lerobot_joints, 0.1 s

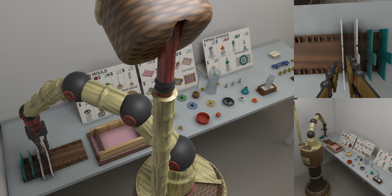R joints -17 46 28 62 0 44 42, 715 205 129, 0 0 -100, 43 91 0, 16. Torso joints 423. Base. Camera -241 515 1317, 46 -55 -69, -77 -64 0
{"j1.pos": -16.6, "j2.pos": 45.6, "j3.pos": 27.5, "j4.pos": 62.1, "j5.pos": 0.1, "j6.pos": 44.2, "j7.pos": 41.6, "grip.pos": 12, "t1.pos": 423.1, "forward.pos": 0.0, "left.pos": 0.0, "turn_left.pos": 0.0}

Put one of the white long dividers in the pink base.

{"j1.pos": -16.5, "j2.pos": 48.1, "j3.pos": 27.7, "j4.pos": 60.7, "j5.pos": 0.2, "j6.pos": 43.0, "j7.pos": 41.5, "grip.pos": 12, "t1.pos": 423.1, "forward.pos": 0.0, "left.pos": 0.0, "turn_left.pos": 0.0}
